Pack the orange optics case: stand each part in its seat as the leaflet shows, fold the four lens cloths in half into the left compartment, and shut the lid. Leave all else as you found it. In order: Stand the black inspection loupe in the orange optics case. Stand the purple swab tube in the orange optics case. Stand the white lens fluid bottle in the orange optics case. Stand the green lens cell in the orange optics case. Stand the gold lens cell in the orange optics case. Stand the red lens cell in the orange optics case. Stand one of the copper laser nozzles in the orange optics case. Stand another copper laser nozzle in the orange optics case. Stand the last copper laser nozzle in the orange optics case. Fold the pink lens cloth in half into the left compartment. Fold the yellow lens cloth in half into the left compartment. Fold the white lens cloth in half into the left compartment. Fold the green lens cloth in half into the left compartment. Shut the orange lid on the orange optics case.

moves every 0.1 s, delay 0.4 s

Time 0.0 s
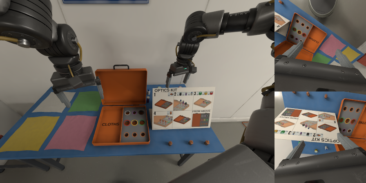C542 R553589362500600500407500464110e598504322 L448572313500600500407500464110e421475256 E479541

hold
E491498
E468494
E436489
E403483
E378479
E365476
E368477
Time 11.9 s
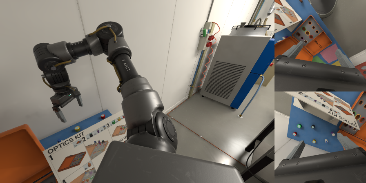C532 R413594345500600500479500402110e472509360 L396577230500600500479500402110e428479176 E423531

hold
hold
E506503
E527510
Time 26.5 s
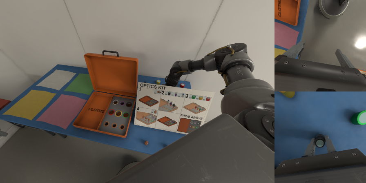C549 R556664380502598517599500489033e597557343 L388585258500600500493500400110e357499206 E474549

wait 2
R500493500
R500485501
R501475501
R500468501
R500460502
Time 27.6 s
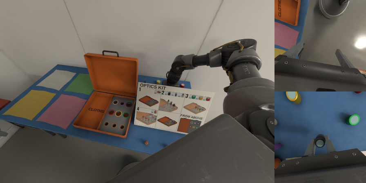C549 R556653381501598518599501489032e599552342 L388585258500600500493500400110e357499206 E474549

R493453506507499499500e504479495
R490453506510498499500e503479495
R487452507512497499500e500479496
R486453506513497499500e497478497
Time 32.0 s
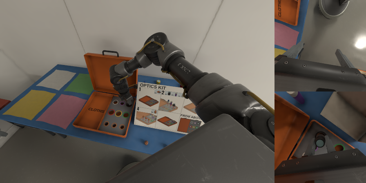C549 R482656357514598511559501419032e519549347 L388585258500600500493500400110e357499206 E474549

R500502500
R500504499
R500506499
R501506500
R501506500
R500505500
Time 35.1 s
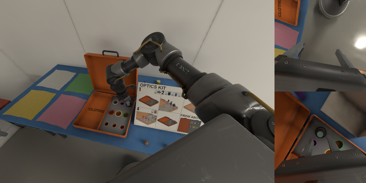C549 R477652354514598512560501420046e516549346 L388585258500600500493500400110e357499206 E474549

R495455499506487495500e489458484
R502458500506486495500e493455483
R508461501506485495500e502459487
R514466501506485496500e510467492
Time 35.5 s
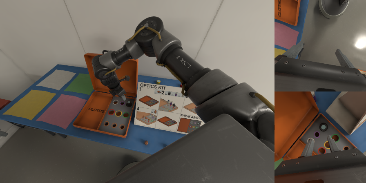C549 R471633353518596520571501429046e511536342 L388585258500600500493500400110e357499206 E474549

R517469503507485497500
R518471503507485497500
R517471503507485497500
R518472503507485497500
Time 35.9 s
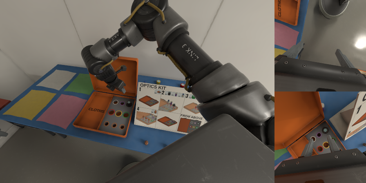C549 R473616353519593533584502446046e509519336 L388585258500600500493500400110e358499206 E474549

R521474505506485497500
R525476508505485497500
R529480511505485497500
R534484515504485498500e545485504
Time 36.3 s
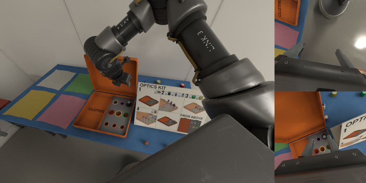C549 R480603354513588546594503467046e515506333 L388585258500600500493500400110e357499206 E474549

R538487518503485499500
R540492520502485500500
R541497521501487500500e570512512
R541500522501488500500e572518509
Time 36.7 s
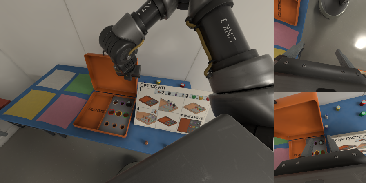C549 R491594358505583555599501489046e528497334 L388585258500600500493500400110e357499206 E474549

R540501523500489499500
R539501523500489499500e575530500
R539502522500488500500e579540495
R538505521500486500500e574546490
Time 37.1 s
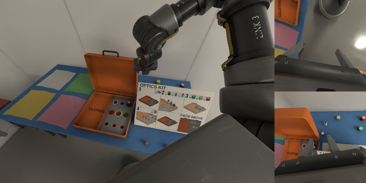C549 R508591367494582557600501510046e555497338 L388585258500600500493500400110e357499206 E474549

R536508521500484500500e565543484
R528513517500484499500
R519517513500483499500
R509520509500483499500
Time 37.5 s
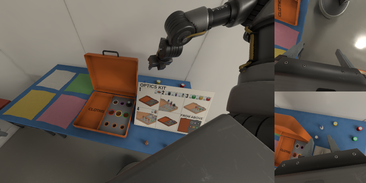C549 R524592377484582555596500527046e588510338 L388585258501600500493500400110e357499206 E474549

R503523505499483499500e516528495
R497525502499483499500
R493527500499483499500
R491528499499483499500
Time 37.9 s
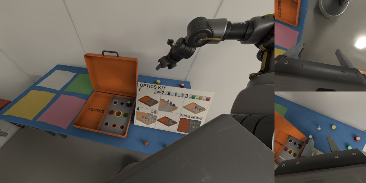C549 R535598383472583549587500549046e609526332 L388585258500600500493500400110e357499206 E474549

R491528498499483499500
R490529498499483498500
R490528498499484498500
R488530499499483499500
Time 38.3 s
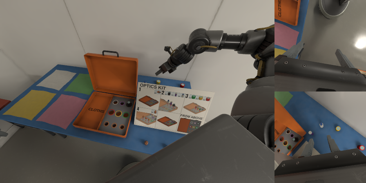C549 R534609384463584540572499569046e614535331 L388585258500600500493500400110e357499206 E474549

R485532499499483500500
R480535499500485502500
R475537500500487503500
R474534501501489503500
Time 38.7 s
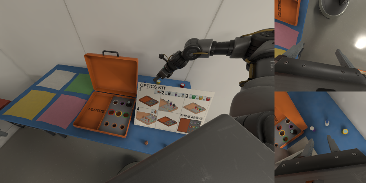C549 R529621384457586528553499585046e611540334 L388585258500600500493500400110e357499206 E474549

R476528501501491503500
R479523500501494503500
R483518500501495503500
R488513500501496502500
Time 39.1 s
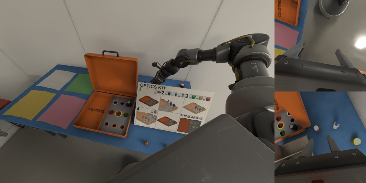C549 R520637384450585517533501594046e603547340 L388585258500600500493500400110e357499206 E474549

R491509500501498502500
R496505500
hold
hold
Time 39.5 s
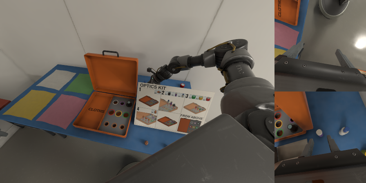C549 R512646384445582513524500597046e595553345 L388585258500600500493500400110e357499206 E474549

hold
R497504500
R493509501
R489515502
R487517504
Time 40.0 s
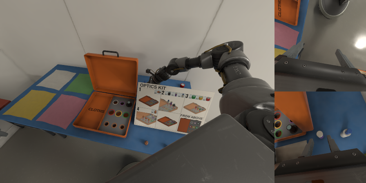C549 R510648384444582513523500597046e593555345 L388585258500600500493500400110e357499206 E474549

R487517503
R489516503
R492512502
R494508501
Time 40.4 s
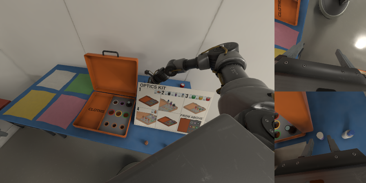C549 R508652384444582513523500597046e590558347 L388585258500600500493500400110e357499206 E474549

hold
hold
hold
hold
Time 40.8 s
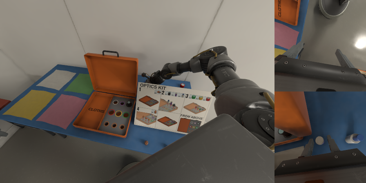C549 R503658386444582513523500597046e584563348 L388585258500600500493500400110e357499206 E474549

R500500500500500500496
hold
hold
R500500500500500500496
hold
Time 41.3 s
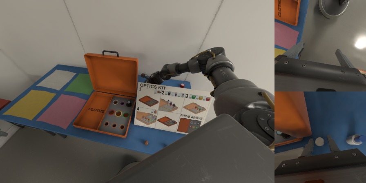C549 R502659386444582513523500597046e583563348 L388585258500600500493500400110e357499206 E474549

R500500499500500500496
hold
R500500500500500500496
hold
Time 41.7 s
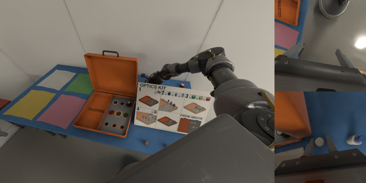C549 R502659386444582513523500597038e583563348 L388585258500600500493500400110e357499206 E474549

R500500500500500500496
hold
R500499500500500500496
hold
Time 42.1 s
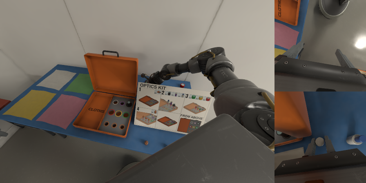C549 R502659386444582513523500597030e583563348 L388585258500600500493500400110e357499206 E474549

R500500500500500500496
hold
hold
hold
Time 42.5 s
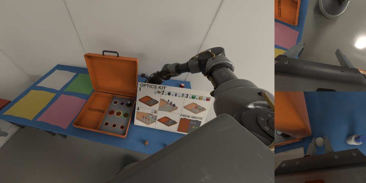C549 R502659386444582513523500597025e583563348 L388585258500600500493500400110e357499206 E474549

R503493499
R507486499
R511478499
R514472498
R518465499500502499500
R521461500499504498500
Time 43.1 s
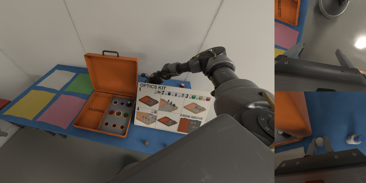C549 R503657385444582513523500597024e583563348 L388585258500600500493500400110e357499206 E474549

R523459500499505498500
R523459500499506498500
R523460500499507498500
R523458501500508498500e521476486
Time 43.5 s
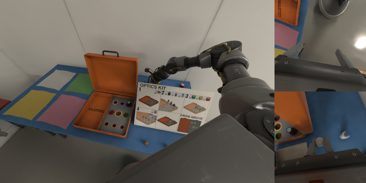C549 R510645385445582515525500597024e592555346 L388585258500600500493500400110e357499206 E474549

R522458502500511499500
R521458502500514500500
R517462502500515500500
R513467502501516501500
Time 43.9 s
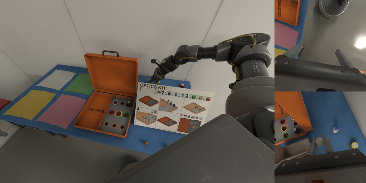C549 R520627385448584519534500594024e602546341 L388585258500600500493500400110e357499206 E474549

R510471503502517501500
R509473503502518501500
R509472502501517502500
R508473501501517502500
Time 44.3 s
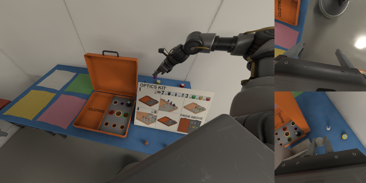C549 R528610386453583529553499585024e611539334 L388585258500600500493500400110e357499206 E474549

R507474501502517502500
R504476500502516501500e494484501
R498477497501517501500e487479505
R492478492501517501500e478475509
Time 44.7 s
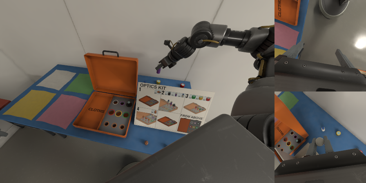C549 R532598387460581542572500569024e614535331 L388585258500600500493500400110e357499206 E474549

R482482487502517501500
R473486482502516501500
R466492479501514500500e443458516
R461496477500513500500e432450511
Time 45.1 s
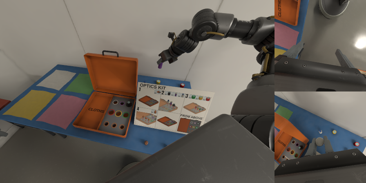C549 R532588386470579553587500549024e612529331 L388585258500600500493500400110e357499206 E474549

R460497476500511500500e427453505
R460499475500510500500e424458499
R461500476500510500500e422464493
R462501476500510500500e425474490
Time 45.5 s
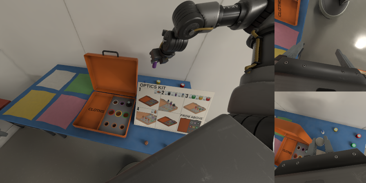C549 R521583378482578560596500529024e594515337 L388585258500600500493500400110e357499206 E474549

R461505477500510501500e425480485
R460510479500510501500e426487481
R461515481500510500500e431499484
R463522483499510500500e438512489
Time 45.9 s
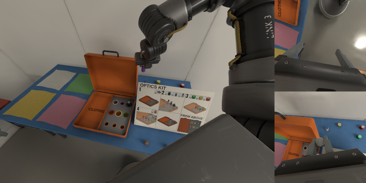C549 R504583368491577563599500514024e563497337 L388585258500600500493500400110e357499206 E474549

R467529487498510501500
R471534491498509501500
R475539495498509501500
R478542497498508501500
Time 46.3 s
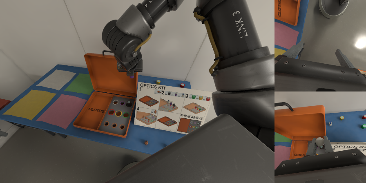C549 R487588359501577563600500499024e531492330 L388585258500600500493500400110e358499206 E474549

R480542499498507501500
R481544499497507500500e472537500
R485545501498506500500
R489546502499505501500
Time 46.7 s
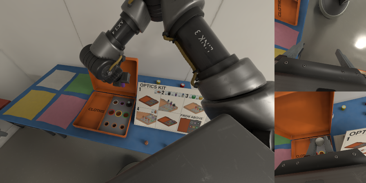C549 R475603356509579560599500485024e510503329 L388585258500600500493500400110e357499206 E474549

R495545504499504501500e490543507
R499545506
R503542508
R504538508
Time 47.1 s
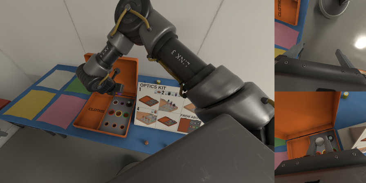C549 R468622356515581557597500475024e498520329 L388585258500600500493500400110e358499206 E474549

R504532506
R503525505e505526506
R502517504e506521506
R502512502
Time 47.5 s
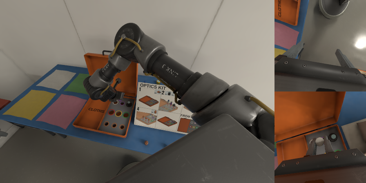C549 R468640359516582556596500472024e495537331 L388585258500600500493500400110e357499206 E474549

R502506501
hold
hold
hold
